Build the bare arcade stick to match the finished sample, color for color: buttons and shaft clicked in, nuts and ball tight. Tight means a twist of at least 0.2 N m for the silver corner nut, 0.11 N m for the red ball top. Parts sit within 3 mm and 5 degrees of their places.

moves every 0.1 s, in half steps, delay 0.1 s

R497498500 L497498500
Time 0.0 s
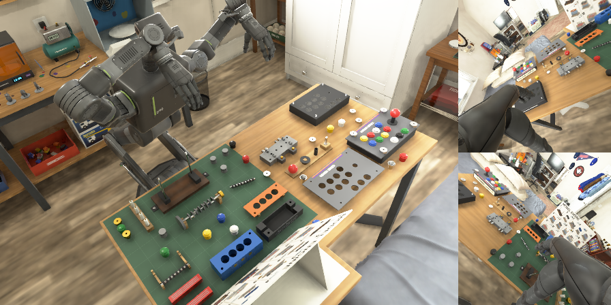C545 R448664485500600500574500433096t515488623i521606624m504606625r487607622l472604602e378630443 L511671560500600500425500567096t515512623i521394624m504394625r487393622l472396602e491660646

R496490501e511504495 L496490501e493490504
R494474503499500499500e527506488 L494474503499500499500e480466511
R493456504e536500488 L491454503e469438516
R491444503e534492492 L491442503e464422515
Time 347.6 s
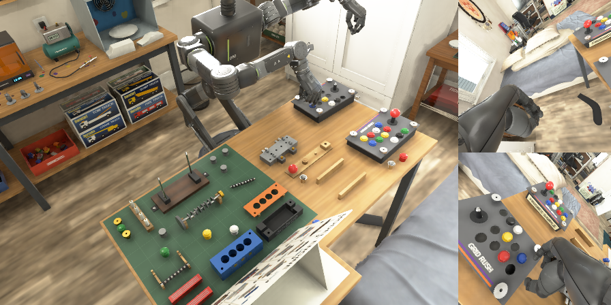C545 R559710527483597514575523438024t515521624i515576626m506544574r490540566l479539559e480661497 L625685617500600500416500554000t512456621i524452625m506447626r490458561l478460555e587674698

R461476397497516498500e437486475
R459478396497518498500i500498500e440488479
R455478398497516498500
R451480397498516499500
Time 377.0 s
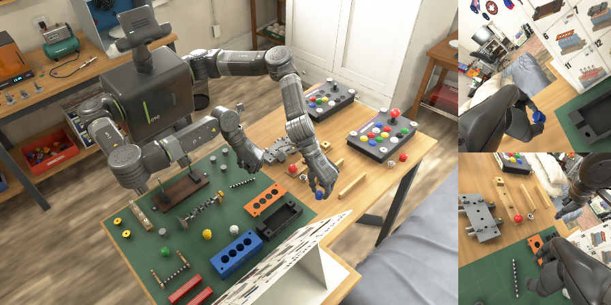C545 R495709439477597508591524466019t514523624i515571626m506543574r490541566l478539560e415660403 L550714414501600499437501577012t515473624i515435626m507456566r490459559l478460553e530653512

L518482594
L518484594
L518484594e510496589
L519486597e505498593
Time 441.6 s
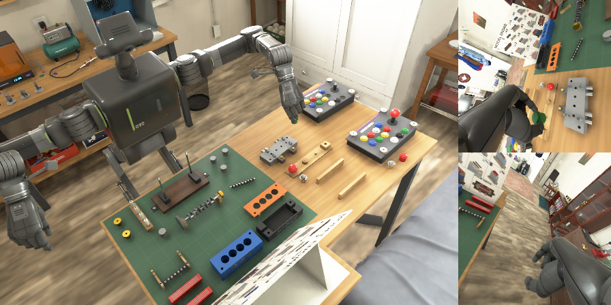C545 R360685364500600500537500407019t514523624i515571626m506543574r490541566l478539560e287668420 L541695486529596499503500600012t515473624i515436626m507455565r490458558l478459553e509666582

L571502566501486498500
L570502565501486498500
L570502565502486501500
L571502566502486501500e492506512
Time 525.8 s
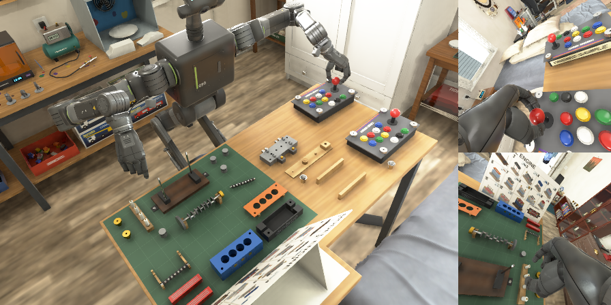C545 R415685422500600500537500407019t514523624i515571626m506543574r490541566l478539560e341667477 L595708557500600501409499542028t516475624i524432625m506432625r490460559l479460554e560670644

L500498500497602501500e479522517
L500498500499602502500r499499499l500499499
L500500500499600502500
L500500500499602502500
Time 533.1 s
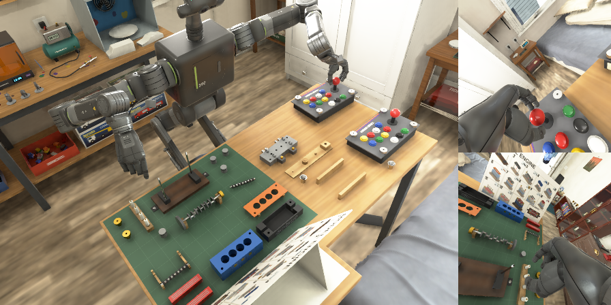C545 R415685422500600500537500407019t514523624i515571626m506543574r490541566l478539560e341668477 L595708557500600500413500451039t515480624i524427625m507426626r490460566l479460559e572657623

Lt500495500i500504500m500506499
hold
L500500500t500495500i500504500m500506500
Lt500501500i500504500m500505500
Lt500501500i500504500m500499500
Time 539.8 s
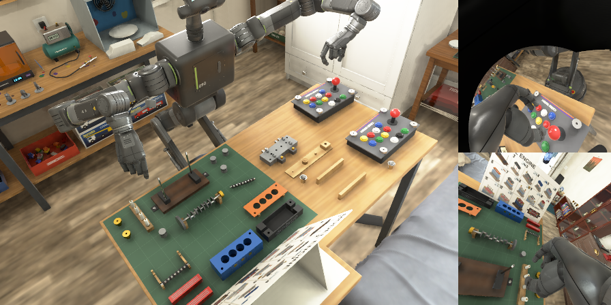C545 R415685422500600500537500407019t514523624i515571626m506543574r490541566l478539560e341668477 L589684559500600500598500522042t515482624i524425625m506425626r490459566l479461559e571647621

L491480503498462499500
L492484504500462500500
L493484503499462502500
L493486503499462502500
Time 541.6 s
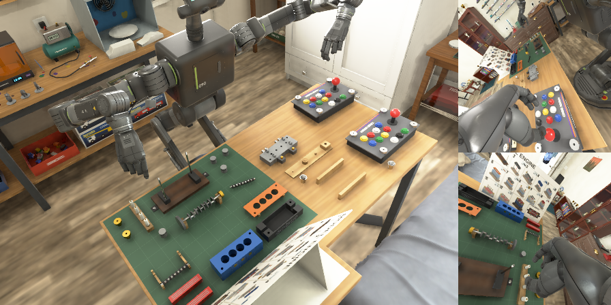C545 R415685422500600500537500407019t514523624i515571626m506543574r490541566l478539560e341668477 L586679560500600500562500578042t515482624i524425625m506425626r490459566l479461559e566660636

done
